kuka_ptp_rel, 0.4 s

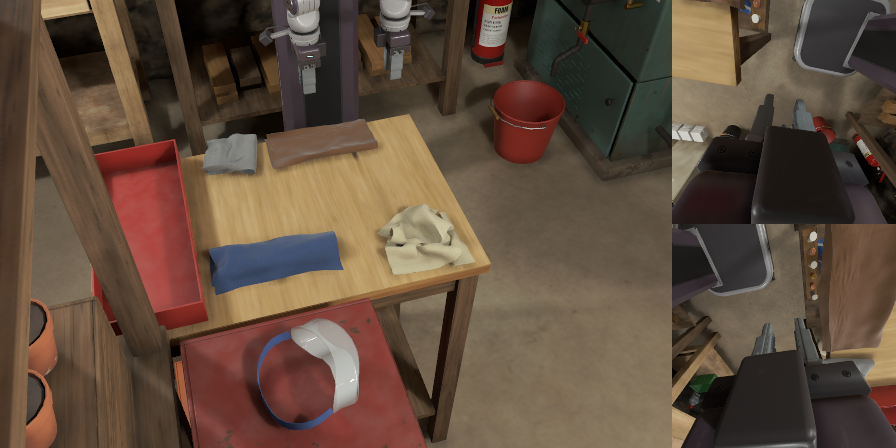R joints -17 38 37 116 1 -10 -74, 294 -117 876, 0 -1 -100, 100 1 0, 30. L joints -22 23 60 98 -1 -1 -67, 295 96 875, 0 0 -100, -100 0 0, 29. Torso joints 816. Base. Camera 1650 -361 1874, -66 15 -74, 25 97 -3

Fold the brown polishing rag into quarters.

R: PTP_REL {A1 0.66, A2 0.16, A3 -0.03, A4 -0.17, A5 -0.84, A6 0.07, A7 0.17}
L: PTP_REL {A1 -0.37, A2 0.24, A3 -0.22, A4 -0.36, A5 0.20, A6 0.47, A7 0.17}
SET_base({forward -23.1, left 43.3, turn_left 0.06})
